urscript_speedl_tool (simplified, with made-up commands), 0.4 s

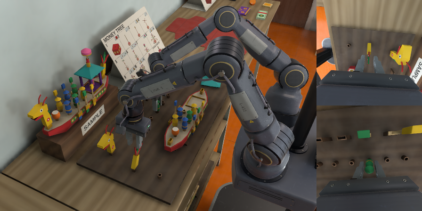R -3 911 1070, 0 100 0, 44 0 90, 31. L -81 817 755, 0 100 0, -90 0 45, 25. Base. Camera 1746, 0 65 76, 100 0 0

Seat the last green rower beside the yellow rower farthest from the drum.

right: speedl(in_tool([0.000, 0.000, 0.012, 0.00, 0.00, 0.00]), a=5)
right: rq_move(181)
left: speedl(in_tool([0.000, 0.000, 0.000, 0.00, 0.00, 0.00]), a=5)
left: rq_move(196)
set_base([0.000, 0.000, 0.000])
